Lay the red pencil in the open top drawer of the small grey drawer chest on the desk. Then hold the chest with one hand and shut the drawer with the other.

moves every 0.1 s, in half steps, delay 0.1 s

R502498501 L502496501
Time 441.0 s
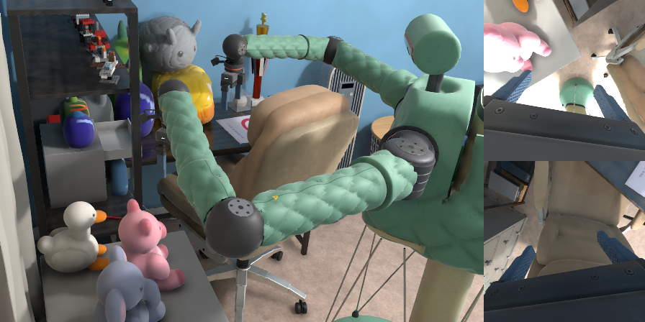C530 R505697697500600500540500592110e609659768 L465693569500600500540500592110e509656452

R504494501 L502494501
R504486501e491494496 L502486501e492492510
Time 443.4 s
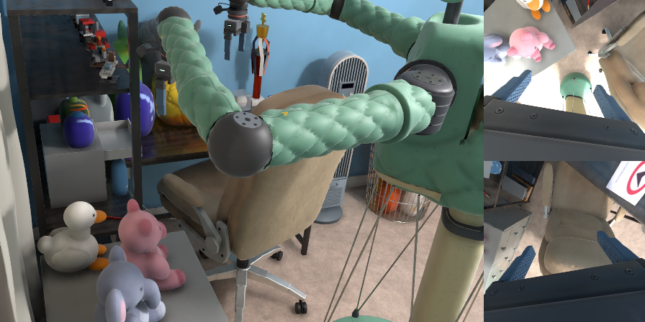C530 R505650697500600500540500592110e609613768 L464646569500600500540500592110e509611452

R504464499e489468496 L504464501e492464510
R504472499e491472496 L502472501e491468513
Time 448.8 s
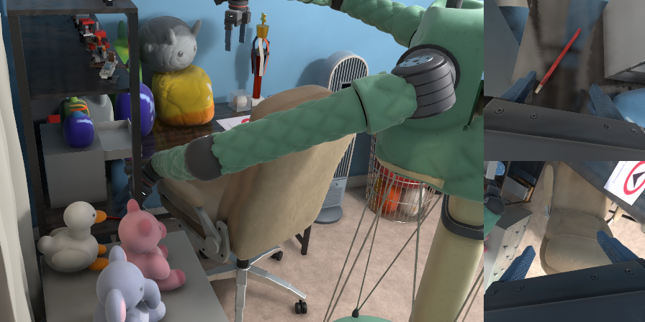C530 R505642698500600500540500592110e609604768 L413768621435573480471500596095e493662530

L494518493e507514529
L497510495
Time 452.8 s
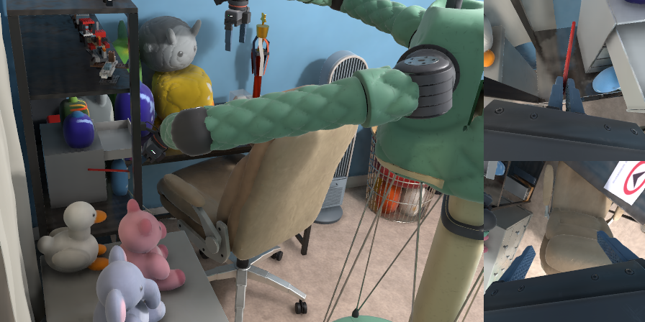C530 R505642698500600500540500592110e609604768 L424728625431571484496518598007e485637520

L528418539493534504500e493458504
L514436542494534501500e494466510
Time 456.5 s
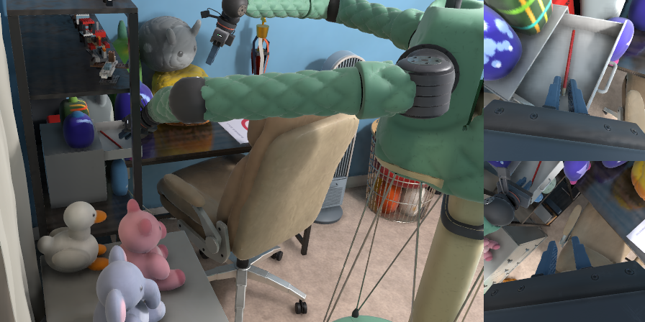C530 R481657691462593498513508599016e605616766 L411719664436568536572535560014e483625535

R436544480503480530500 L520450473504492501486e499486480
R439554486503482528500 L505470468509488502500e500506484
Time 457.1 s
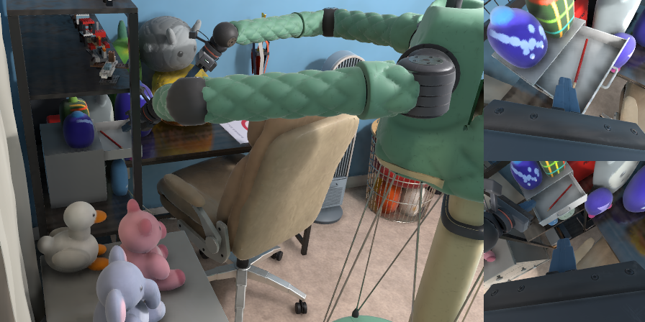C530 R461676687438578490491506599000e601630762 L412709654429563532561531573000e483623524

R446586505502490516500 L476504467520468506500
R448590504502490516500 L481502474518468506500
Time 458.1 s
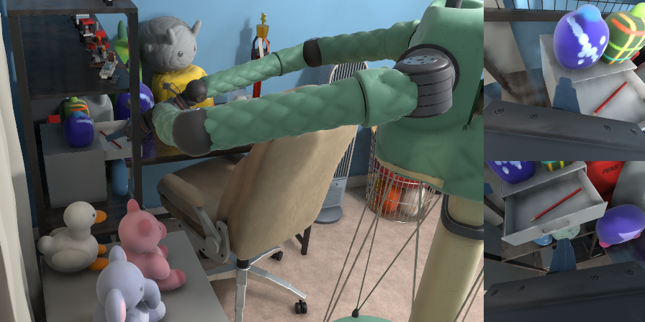C530 R429722688424561480475500597000e587656744 L401712641413548503506503600000e486642525

R481512490 L476514493505492503500
R495504495 L481510496
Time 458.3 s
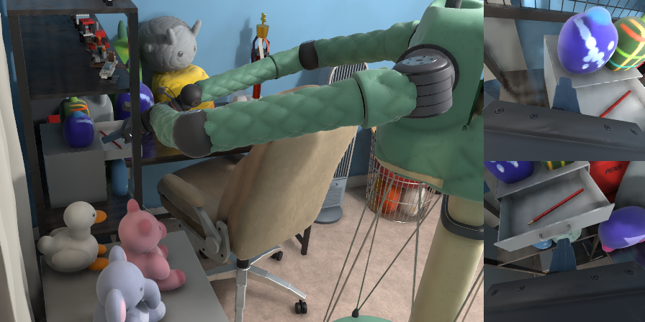C530 R425725686423561480475500597000e583657741 L397714640412548500500501600000e486644527

R501498498 L488504501
hold
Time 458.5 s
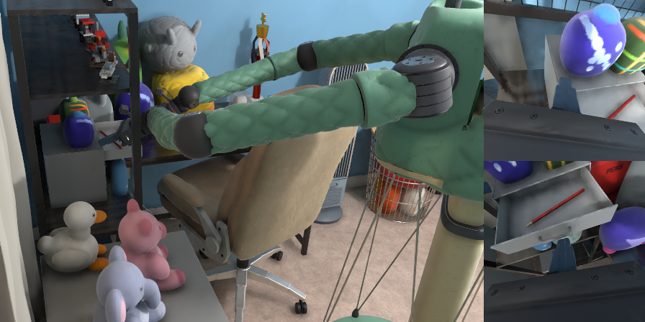C530 R424726686423561480475500597000e582658739 L395716640412547499498500600000e487645529

hold
L502496500
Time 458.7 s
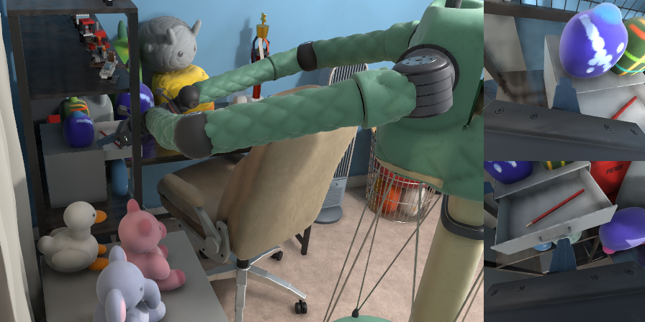C530 R424725686423561481475500597000e582658739 L394716640412547499498500600000e487646529

R503498497
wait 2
R505496497 L502496501
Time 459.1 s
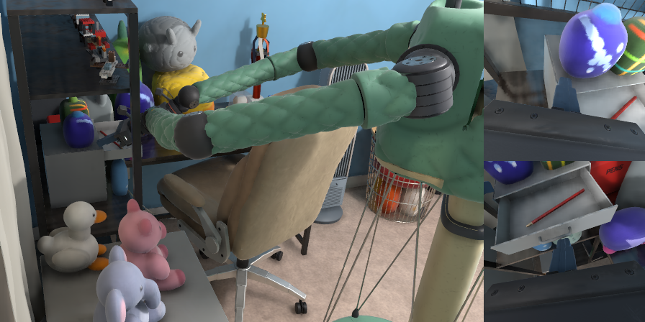C530 R424725686423561481475500597000e582658739 L394716640412547499499500600000e487646529

R507496496 L503496503
Le500502527
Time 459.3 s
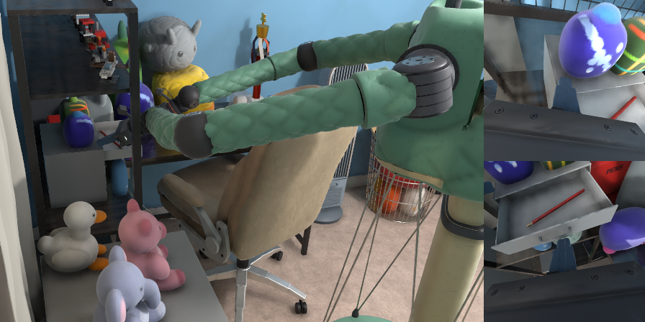C530 R424725686423561481475500597000e582658739 L394716640412547499499500600000e487646529

hold
hold
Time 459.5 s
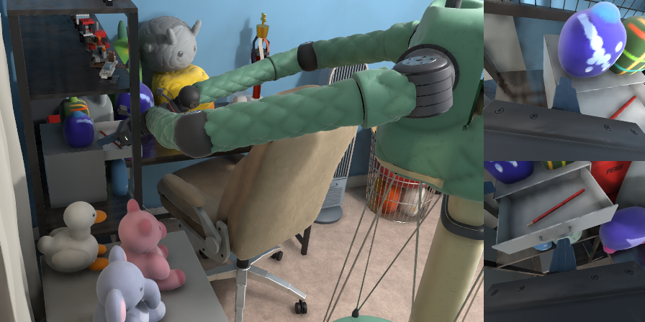C530 R424725686423561481475500597000e582658740 L394716641412547499499500600000e487645530

hold
R503496497 L503500497
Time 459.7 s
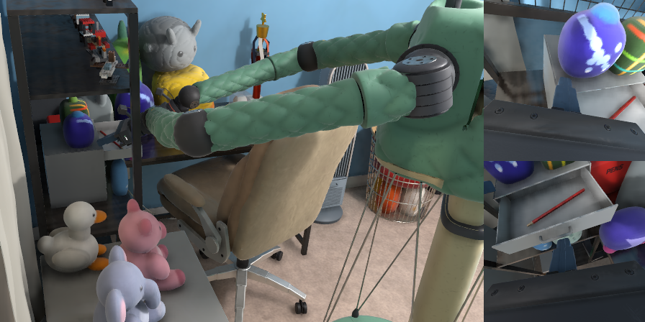C530 R424725686423561481475500597000e582658740 L394716641412547499499500600000e486644530

L503504497
L504510499
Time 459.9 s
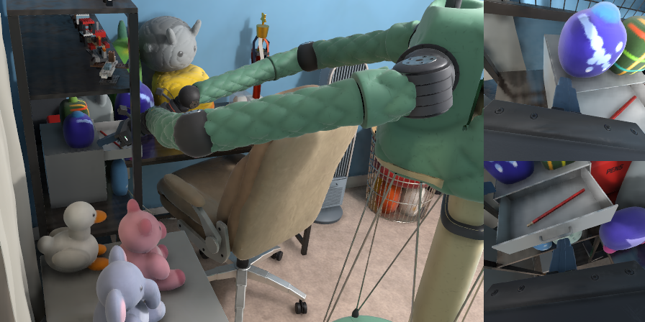C530 R424725686423561481475500597000e582658739 L394717640412547499499500600000e486645530

L504512499
R499498496 L503508497
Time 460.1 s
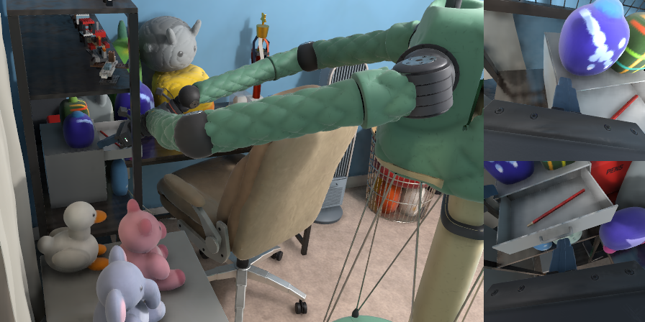C530 R424725686423561481475500597000e582658740 L394718641412547499499500600000e487645530

R493498496 L503506497
R481498490 L501508498
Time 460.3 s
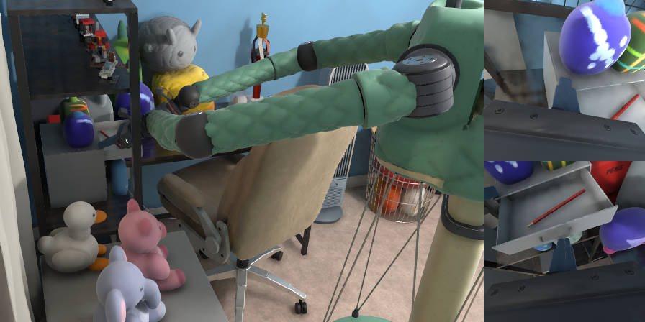C530 R424725685423561481475500597000e582658739 L394718640411546499499500600000e487646530

R470500485498498500500
R456500480 L501508498
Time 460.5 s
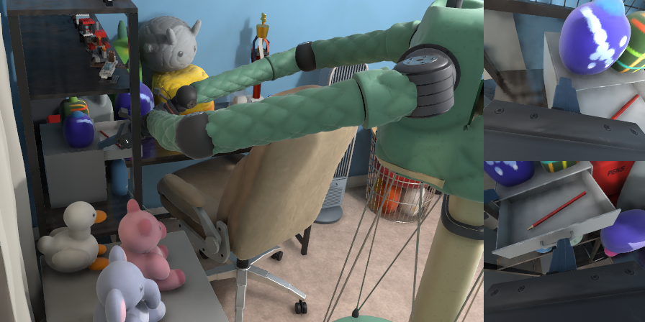C530 R421725684423561480475500597000e580657737 L394718640411546499499499600000e487646530

R449498475
R444498472
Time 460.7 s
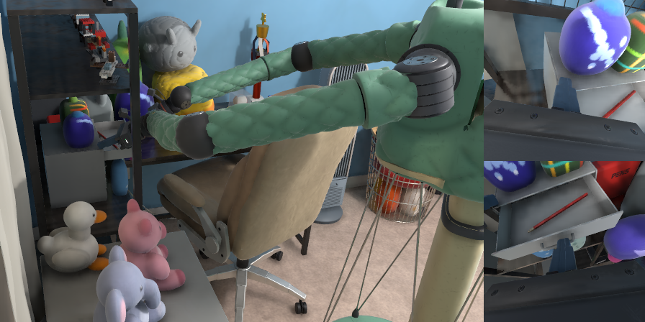C530 R415725682423560479474500597000e576657734 L394718640411546499499499600000e487646530

R444496472 L503508497499500496500
R446496474
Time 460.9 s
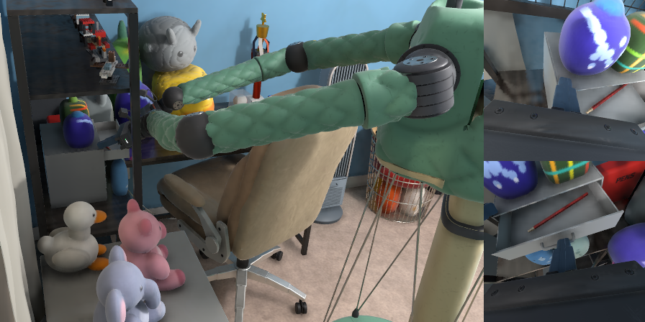C530 R409725679423560479474501597000e570656728 L394718640411546499499499600000e487646530

R446496474
R451494477 L504508499
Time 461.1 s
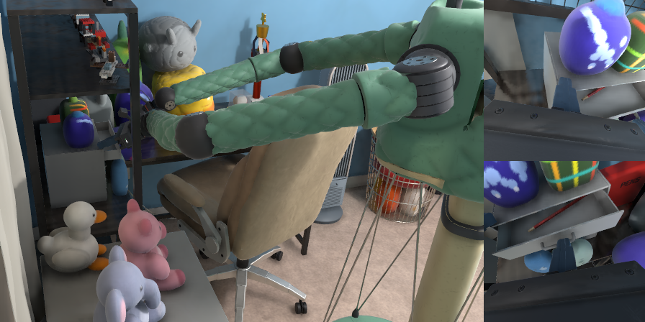C530 R402725677423560479474501597000e564655722 L394718640411546499499500600000e487646530

R458494479
R467494483
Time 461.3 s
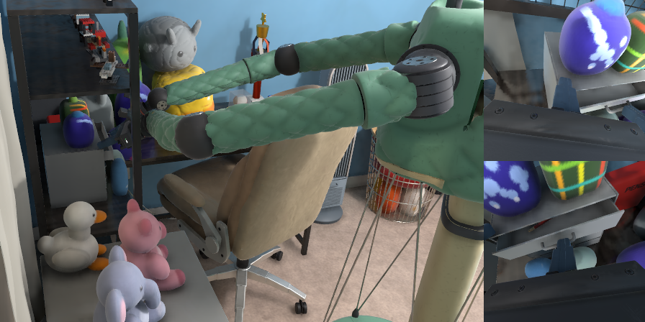C530 R396725674423560479474501597000e559654715 L394718640411546499499500600000e487646530

R478494487
R490494492
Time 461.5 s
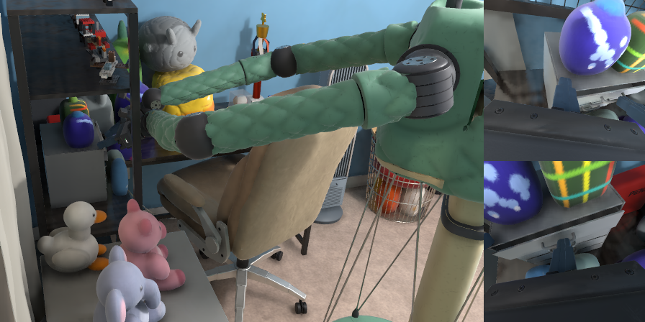C530 R392725673423560479474500597000e556654709 L394718640411546499499500600000e487646530

R499494496
hold
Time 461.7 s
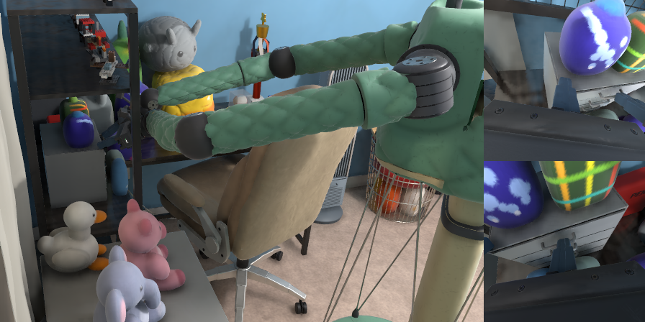C530 R391725672423561479474500597000e554655706 L394718640411546499499500600000e487646530

hold
hold
R515494503 L508500500
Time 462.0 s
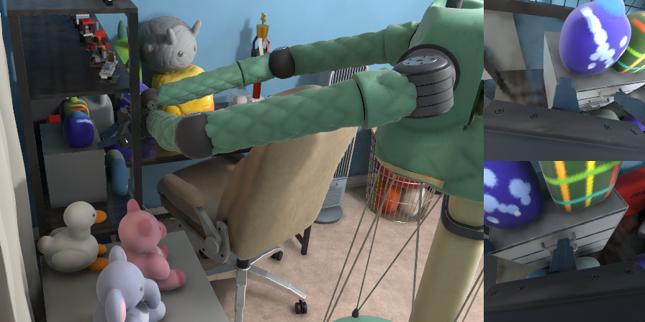C530 R391725672423560479474500597000e554655705 L394718640411546499499500600000e487646530

R529494508e504502507 L515492503
R549494517 L531480509
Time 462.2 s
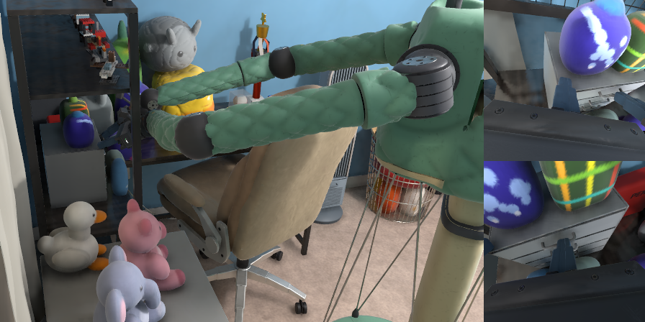C530 R391725672423560479474500597000e554655706 L394718640411546499499500600000e487646530

R568492527500500500540 L549466515500500500540e498494511
R583492538500500498540 L568458510500498500540e499492502
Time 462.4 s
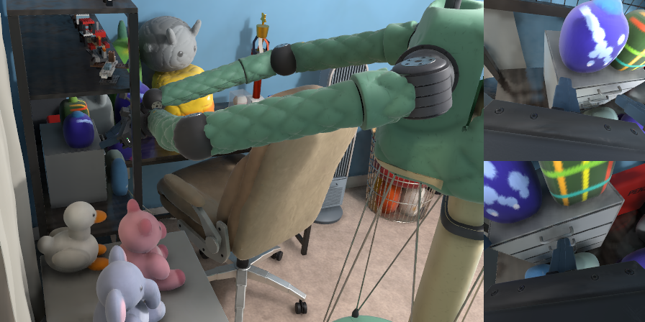C530 R393726673423560479474500597000e557653713 L396718641412547499499500600000e487646529

R591494546500500498540 L584454500500498500540e498492492
R587498545500500500540 L592460482498500500540e500496475
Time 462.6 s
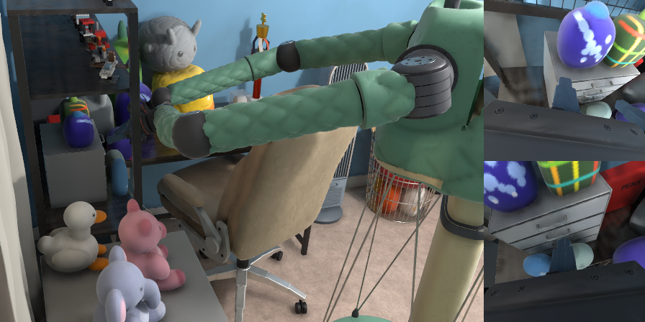C530 R403725678423561480475500597005e563652722 L404713642412547499498500600001e486644528

R576502542500498500540 L591462468498500500540e501494463
R554502528500498500540 L580468465500500500540e502494465
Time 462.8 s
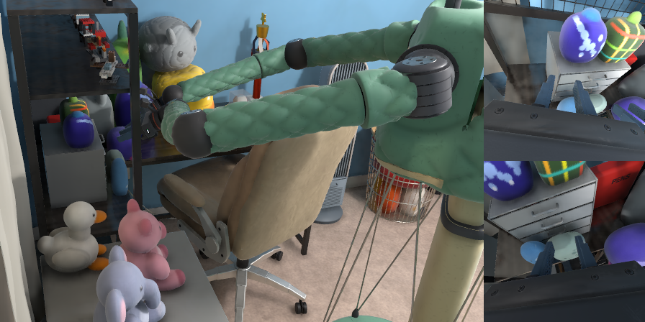C530 R412725684423561480475500597046e571653731 L414708641412547498498500600041e486642523

R535500518500500500540 L568472465500500500540e502496473
R520500506500500498524 L549480472500498500529e502500483
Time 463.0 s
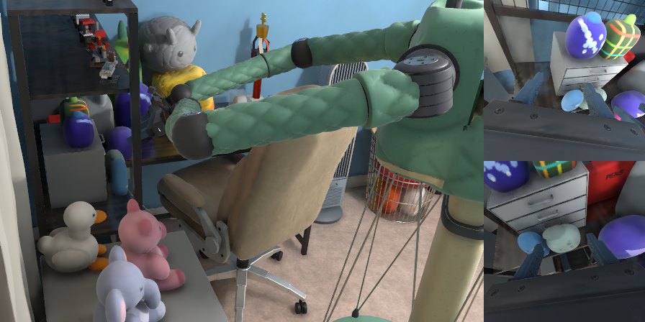C530 R418725688423560480474500597086e577654736 L423705637412547499499500600081e486641517

L533486482
L517492492
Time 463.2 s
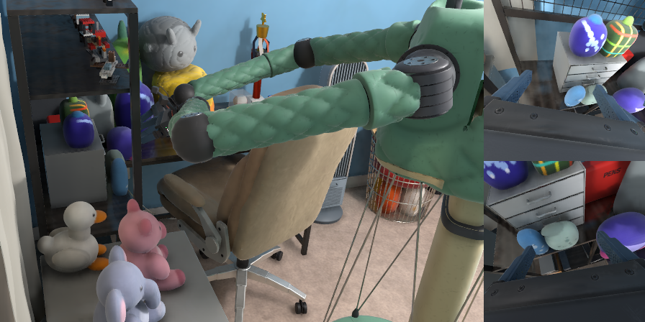C530 R420725689423561480475500597110e578654738 L429703634412547499498500600110e487640514

R506498499 L505496497
hold
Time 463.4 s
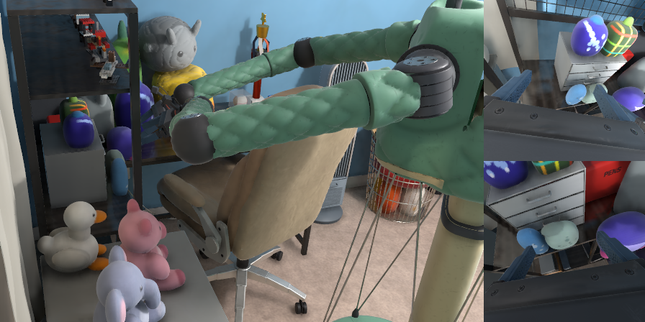C530 R420725689423561480474500597110e578654738 L431702633412547498498500600110e487640513

hold
hold
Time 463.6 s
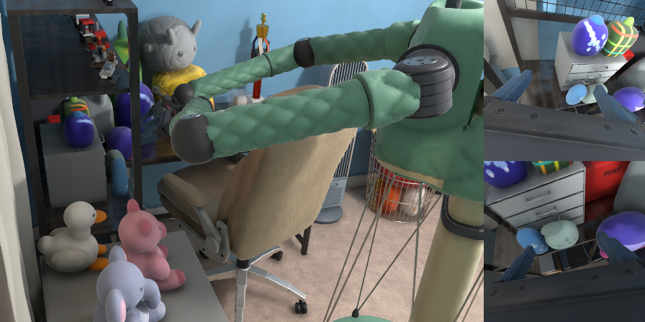C530 R420725689423561480474500597110e579654738 L431702633412547498498500600110e487640513

hold
hold
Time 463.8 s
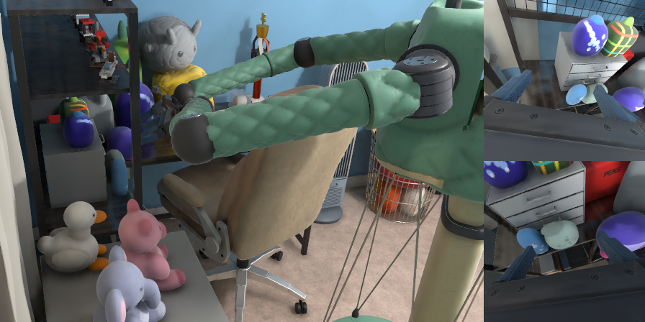C530 R420725689423561480474500597110e579654738 L431702633412547498498500600110e487640513

hold
hold
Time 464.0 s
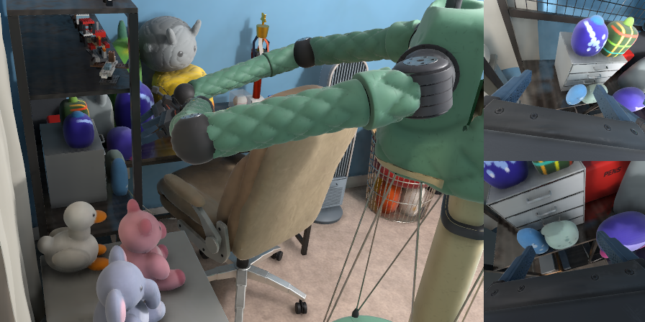C530 R420725689423561480474500597110e579654738 L431702633412547498498500600110e487640513

hold
hold
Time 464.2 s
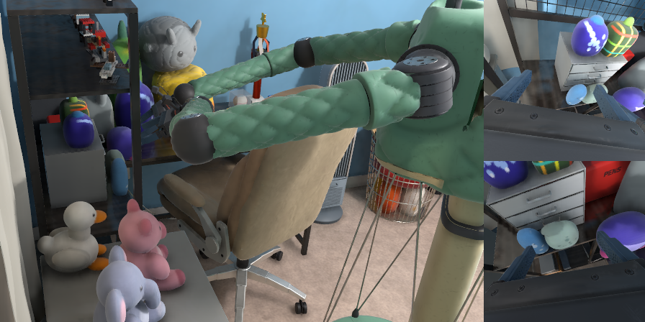C530 R420725689423561480474500597110e578654738 L431702633412547498498500600110e487640513

done
